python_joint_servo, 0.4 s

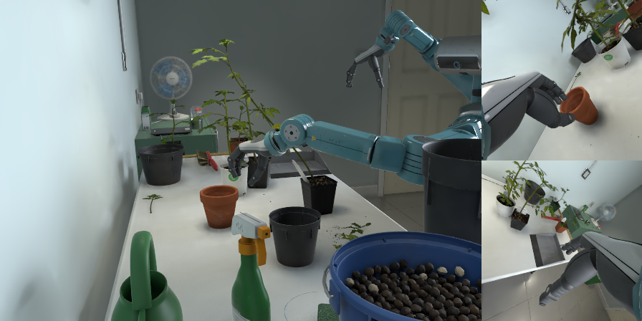R joints 153 7 -81 79 -87 101 -108, 539 16 352, 0 0 -100, 100 0 0, 96, tips 15 -12 123, 21 106 124, 4 106 125. L joints 88 93 -56 86 93 -42 -3, 605 604 154, 37 4 -93, -92 -7 -37, 33, tips 15 -23 125, 21 -70 126, 4 -71 125. Torso joints 80. Camera -123 1473 484, 63 -74 -24, -77 -64 -4
right.servo_j([2.678, 0.127, -1.409, 1.371, -1.527, 1.755, -1.887])
right.gripper.move(0.096)
right.move_thumb(0.015, -0.012, 0.123)
right.move_index(0.021, 0.106, 0.124)
right.move_middle(0.004, 0.106, 0.125)
left.servo_j([1.536, 1.623, -0.973, 1.496, 1.620, -0.727, -0.056])
left.gripper.move(0.033)
left.move_thumb(0.015, -0.023, 0.125)
left.move_index(0.021, -0.070, 0.126)
left.move_middle(0.004, -0.071, 0.125)
torso.move(0.080)

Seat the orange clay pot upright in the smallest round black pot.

right.servo_j([2.678, 0.127, -1.409, 1.370, -1.526, 1.755, -1.888])
left.servo_j([1.495, 1.541, -0.991, 1.403, 1.637, -0.558, -0.106])
left.move_index(0.021, -0.071, 0.126)
